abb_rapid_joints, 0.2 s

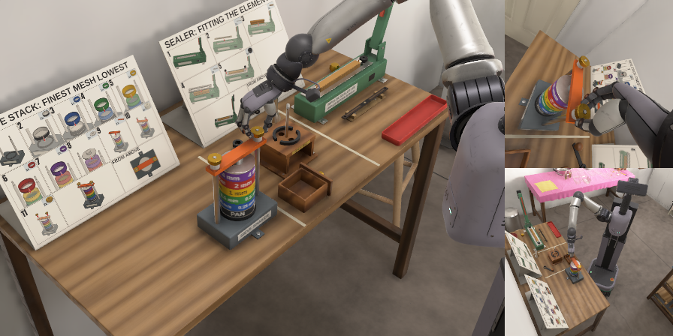R joints 163 50 -7 114 128 16 170, 478 -282 232, 1 0 -100, 94 35 1, 22, tips 10 20 104, 21 54 105, 6 55 105, -8 36 47. Torso joints 818. Base. Camera 395 790 1054, 6 -75 -65, -100 -9 1
MoveAbsJ [162.6,49.6,-6.9,113.8,127.9,15.7,170.3], vmax, fine, tool0;
g_MoveTo 21.9;
Set_thumb [9.6,20.3,104.0];
Set_index [20.6,54.4,104.8];
Set_middle [6.4,55.2,105.3];
Set_ring [-8.2,35.9,47.3];
Set_torso [817.8];
Set_base [0.0,0.0,0.0];

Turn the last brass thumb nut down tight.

MoveAbsJ [162.7,49.2,-7.2,114.1,127.9,15.4,170.8], vmax, fine, tool0;
g_MoveTo 21.7;
Set_thumb [8.5,19.3,104.1];
Set_index [20.6,55.9,104.8];
Set_middle [5.9,56.3,105.3];
Set_ring [-8.2,35.6,47.5];
